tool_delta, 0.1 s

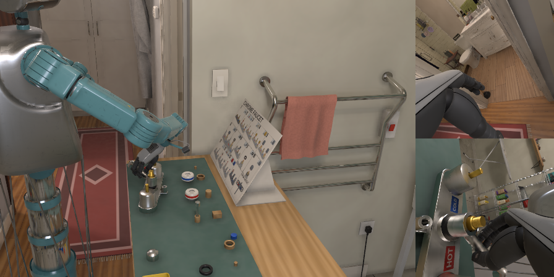R -230 705 1321, -33 91 27, -68 -3 -73, 15, tips 16 31 125, 24 61 126, 7 61 125. L -467 617 1753, 0 100 0, -71 0 -71, 96, tips 15 12 123, 21 -106 124, 4 -106 125. Base. Camera 780, 1 39 92, 100 -2 0

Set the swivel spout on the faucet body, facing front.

R500500499500500500502t500500500i500502500m500501500 L500500500 B500500500
